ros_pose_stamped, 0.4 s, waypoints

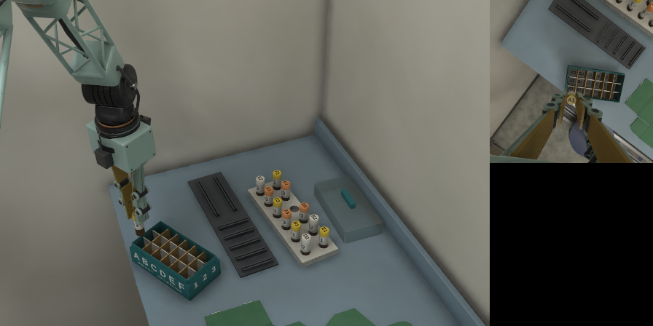R 582 -380 168, 0 -1 -100, -87 -49 1, 22. Base. Camera -511 -268 1165, 73 -25 -63, -35 -94 -3
pose: {position: {x: 0.5824, y: -0.3797, z: 0.1681}, orientation: {x: 0.864, y: -0.503, z: 0.002, w: 0.006}}
gripper: {position: 0.0220}
base: {forward: 0.0000, left: 0.0000, turn_left: 0.000}

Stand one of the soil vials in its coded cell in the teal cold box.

pose: {position: {x: 0.5835, y: -0.3800, z: 0.1473}, orientation: {x: 0.864, y: -0.504, z: -0.001, w: 0.002}}
gripper: {position: 0.0190}
base: {forward: 0.0001, left: 0.0001, turn_left: 0.000}
